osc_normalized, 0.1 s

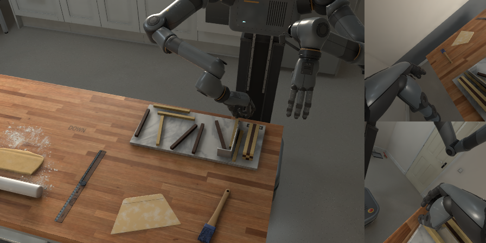R 465 -15 952, -7 18 -98, -35 92 19, 20, tips 17 29 123, 25 65 125, 6 65 124, -13 40 66. L 605 155 1171, 0 0 -100, -100 0 0, 96, tips 17 13 122, 29 -106 123, 6 -107 125, -18 -107 121. Base. Camera 1592 79 1979, -69 -20 -69, -27 96 -2

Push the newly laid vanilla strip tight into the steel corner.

[0.023, 0.003, 0.000, 0.000, 0.000, 0.000, 0.60, 0.000, 0.000, 0.000, 0.000, 0.000, 0.000, 0.000, 0.000, 0.000, 0.000, 0.000, 0.000, 0.000, 0.000, 0.000, 0.000, 0.000, 0.000, -1.00, 0.000, 0.000, 0.000, 0.000, 0.000, 0.000, 0.000, 0.000, 0.000, 0.000, 0.000, 0.000, 0.000, 0.000, 0.000]
